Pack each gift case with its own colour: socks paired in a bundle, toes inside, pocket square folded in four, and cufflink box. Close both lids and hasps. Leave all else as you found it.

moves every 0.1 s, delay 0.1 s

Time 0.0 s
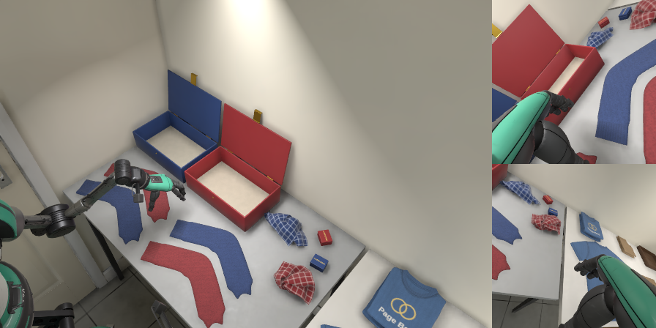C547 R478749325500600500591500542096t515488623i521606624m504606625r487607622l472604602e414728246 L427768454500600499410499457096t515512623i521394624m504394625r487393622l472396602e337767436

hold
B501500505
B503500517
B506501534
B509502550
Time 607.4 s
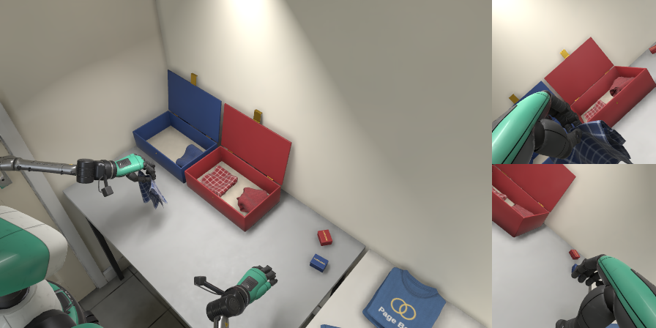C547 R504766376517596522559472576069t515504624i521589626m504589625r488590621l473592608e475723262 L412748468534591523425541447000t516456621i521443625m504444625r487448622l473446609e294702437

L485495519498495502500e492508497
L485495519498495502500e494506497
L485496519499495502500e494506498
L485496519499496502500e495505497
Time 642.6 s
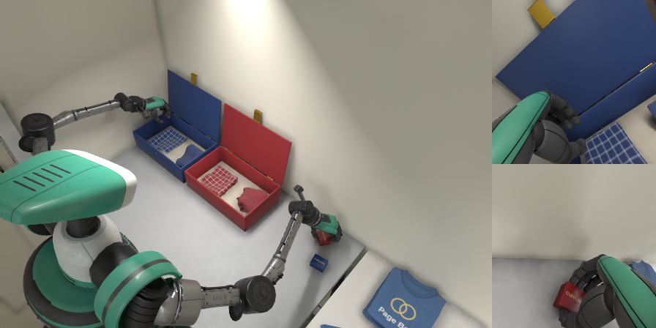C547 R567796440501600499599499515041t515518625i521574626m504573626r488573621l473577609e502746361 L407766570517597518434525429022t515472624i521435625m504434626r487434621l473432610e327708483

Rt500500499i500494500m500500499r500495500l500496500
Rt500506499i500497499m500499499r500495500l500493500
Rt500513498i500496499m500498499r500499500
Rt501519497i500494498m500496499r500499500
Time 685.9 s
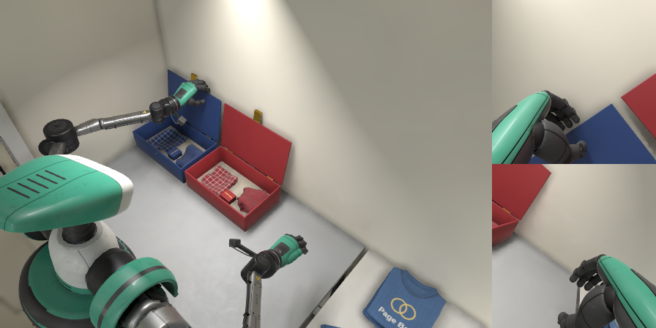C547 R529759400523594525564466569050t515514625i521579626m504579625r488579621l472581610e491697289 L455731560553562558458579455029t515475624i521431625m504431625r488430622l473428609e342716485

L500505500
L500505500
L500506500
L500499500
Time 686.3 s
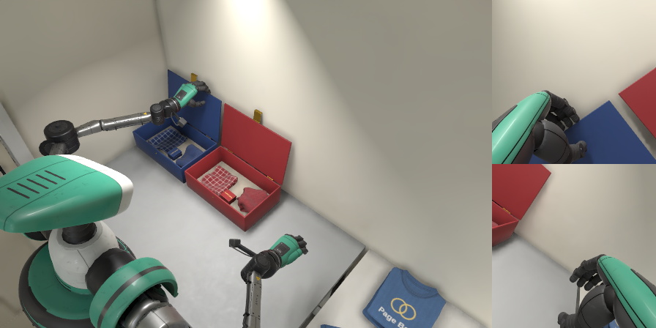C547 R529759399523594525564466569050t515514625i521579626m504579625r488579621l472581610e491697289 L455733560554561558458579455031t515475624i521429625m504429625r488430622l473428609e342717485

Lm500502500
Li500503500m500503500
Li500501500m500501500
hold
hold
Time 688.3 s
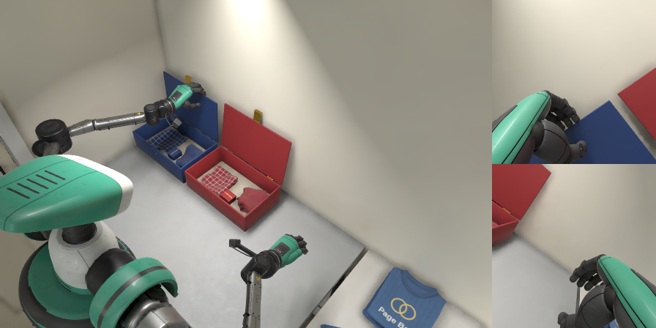C547 R529759399523594525564466569050t515514625i521579626m504579625r488579621l472581610e491697289 L450732555552565556456576452030t515475624i521430626m504430626r488430622l473428609e337715484

L494501494m500503499
L494501494498500502500
L495501494
L495501495498500502500
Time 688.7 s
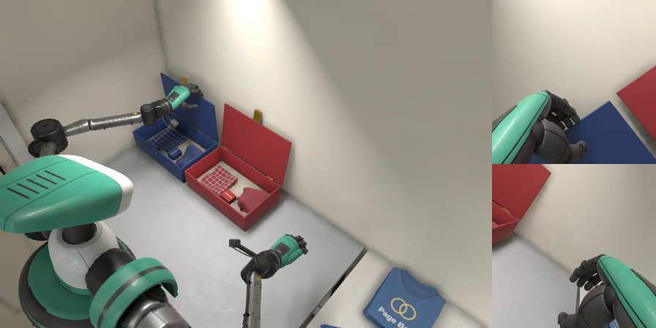C547 R529759399523594525564466569050t515514625i521579626m504579625r488579621l472581610e491697289 L448731553550567555455575451029t515475624i521431625m504431625r488430622l473428609e334713483

L496502496
L497501497498500501500
L497501497
L498501498499500501500m500501500
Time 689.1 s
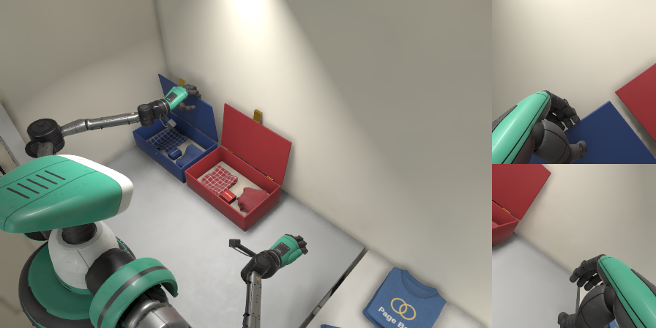C547 R529759399523594525564466569050t515514625i521579626m504579625r488579621l472581610e491697289 L446731551549568554454573450028t515475624i521432625m504432625r488430622l473428609e332713482

L499502499i500501500
hold
hold
L501500501i500501500
L502498501499500501500m500501500
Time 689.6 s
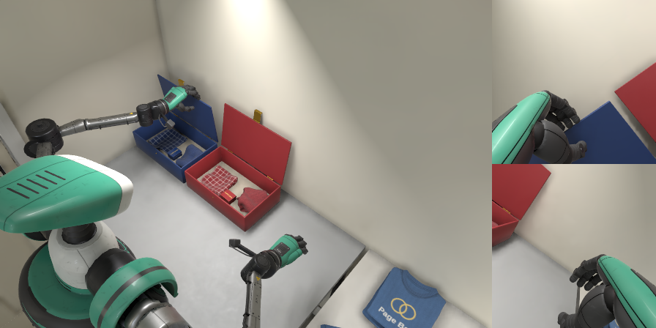C547 R529759399523594525564466569050t515514625i521579626m504579625r488579621l472581610e491697289 L445731550549569553453572449029t515475624i521432625m504431625r488430622l473428609e331712482

L504500504m500501500
L505502505499500501500m500499500
L504507504499500501500i500499500m500499500
L502510502498500501500
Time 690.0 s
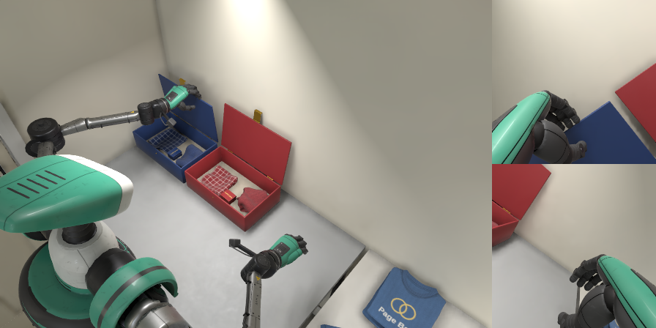C547 R529759399523594525564466569050t515514625i521579626m504579625r488579621l472581610e491697289 L447731551548570553453572449029t515475624i521431625m504431625r488430622l473428609e332712482

L500510500498500502500
L498510498498500502500i500504500
L496510496497500502500m500505500
L494510493497500502500i500506499
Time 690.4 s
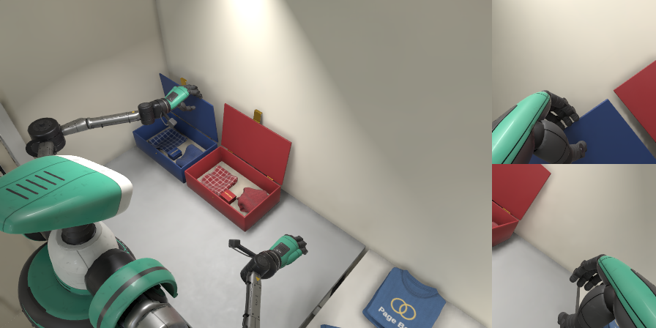C547 R529759399523594525564466569050t515514625i521579626m504579625r488579621l472581610e491697289 L446732551548571552452571448033t515475624i521427626m504427626r488429622l473428609e333712482

L492511492i500508499m500507499
L491512491m501508499r500502500
L490514490498500502500i500508499m501508499r500501500
L489515489i500508498m501508498
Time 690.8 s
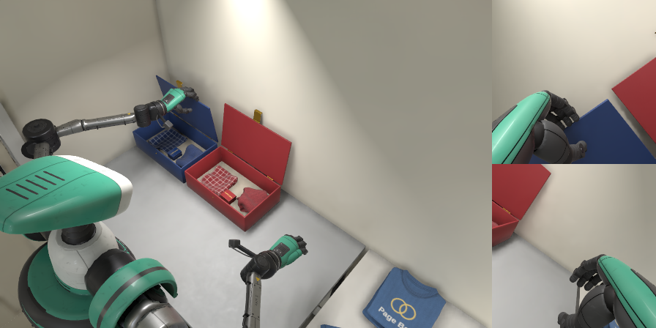C547 R528759399523594525564466569050t515514625i521579626m504579625r488579621l472581610e491697289 L443732547547571552452570447032t515475624i521428626m504428626r488430622l473428609e329712481

L489517488497501502500
L489519488496501503500i500507499m500507499
L489521488
L490522489
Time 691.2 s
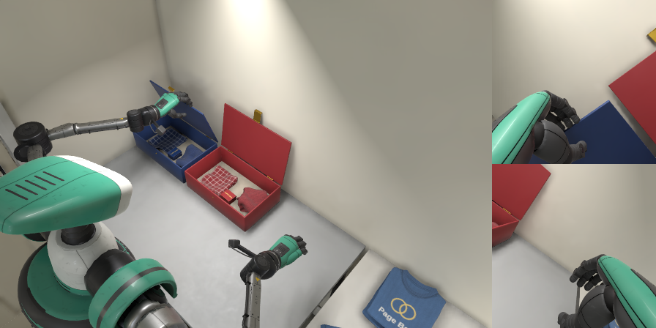C547 R528759399523594525564466569050t515514625i521579626m504579625r488579621l472581610e491697289 L438734541547572551451570447028t515475624i521432625m504431624r488431622l473428609e322713478

L490524489i500503500
L491522490i500500501m500501500
L490518489499500501500i501497501m500499501
L489516488500500500500i501495501m500497501
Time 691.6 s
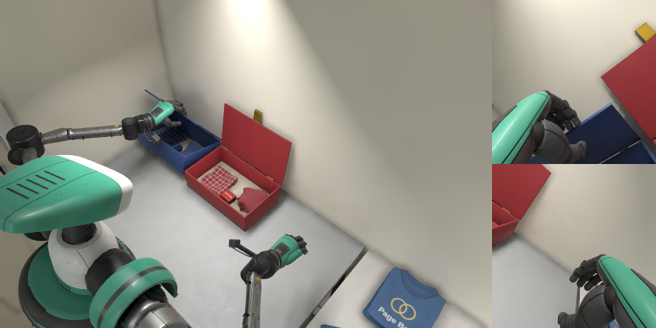C547 R529759399523594525564466569050t515514625i521579626m504579625r488579621l472581610e491697289 L433740536546574550450568446023t515475624i521438624m504436624r488431622l473428609e317713475

L490516488501500499500i501494501m500497501
L490515489502500498500i500496500m500497500
L491514490502500498500i499498500m500497500
L491514491501500498500
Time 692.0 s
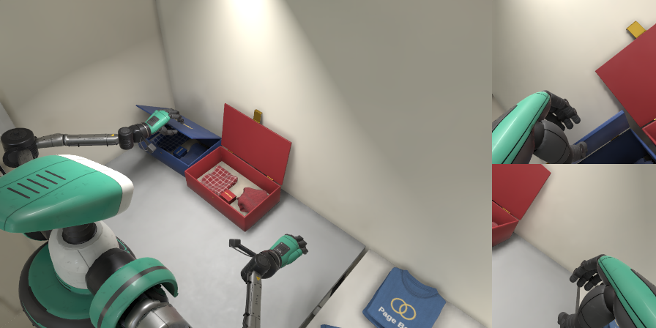C547 R529759399523594525564466569050t515514625i521579626m504579625r488579621l472581610e491697289 L429746531547572551451569447029t515477624i522432625m504433625r488431622l473428609e313714472

L493513492501500498500
L494513493502500499500
L494513493502500499500t500498500
L495512494
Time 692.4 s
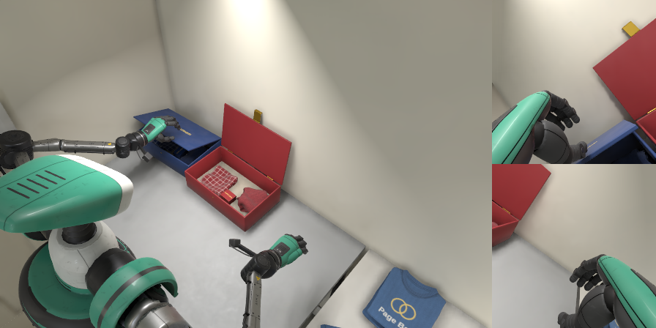C547 R529759399523594525564466569050t515514625i521579626m504579625r488579621l472581610e491697289 L426752528548570552453571448030t515476624i521431625m504431625r488431622l473428609e311714470

L496511495500500499500
L497508496501500499500
Lt500501500
hold
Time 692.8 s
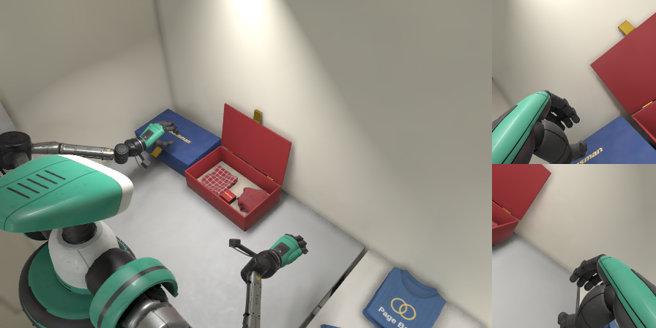C547 R529759400523594525564466569050t515514625i521579626m504579625r488579621l472581610e491697289 L424756526549569553454573449029t515475624i521431625m504431625r488431622l473428609e310715469

L500500500
hold
L500500500
Lt504498500i500496501m500499500
Lt528484497i502476500m500486504r499494501l499499500
Lt547465485i503453492m499459502r499480503l496490499
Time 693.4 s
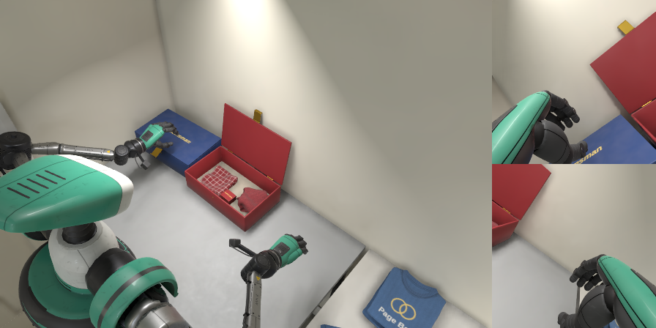C547 R529759400523594525564466569050t515514625i521579626m504579625r488579621l472581610e491697289 L424757526549568554454573450031t519475624i521428626m504430625r488430622l473428609e310715469

Lt545448469i505440478m500441492r497452495l492475495
Lt519442458i504455476m500436475r496442483l490458482
Lt494453463i502476481r497455479l492462478
Lt487474479i501491491m501482485
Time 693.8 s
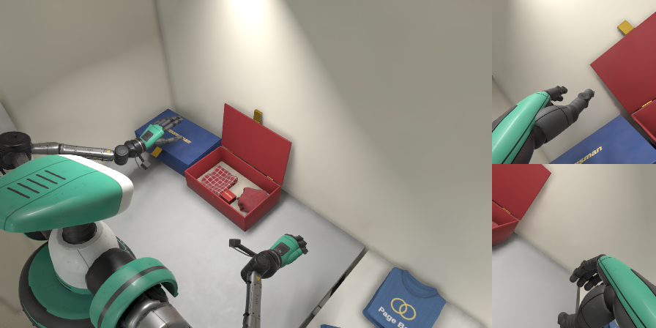C547 R529759400523594525564466569050t515514625i521579626m504579625r488579621l472581610e491697289 L424757526549568554454573450039t570414587i526363605m504357613r484374613l463392599e310715469

Lt492492495i499500500m501497497l499493493
Lt497507506i494523518m500522514r500507505l499500500
Lt493521513i490555529m499569519r502545517l501518512
Lt483535511i493579521m501598486r505586497l510560513
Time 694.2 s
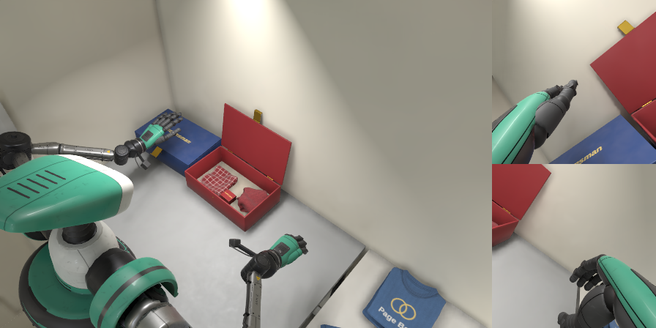C547 R529759400523594525564466569050t515514625i521579626m504579625r488579621l472581610e491697289 L424757526549568554454573450019t557403580i522373612m504364616r483367608l460380588e310715469

Lt471543500i498568506m502577457r506583460l516577483
Lt472537494m503535457r505547451l513556461
Lt483522494i500514497r502512470
Lt493509496i500503499m500502493l503503486
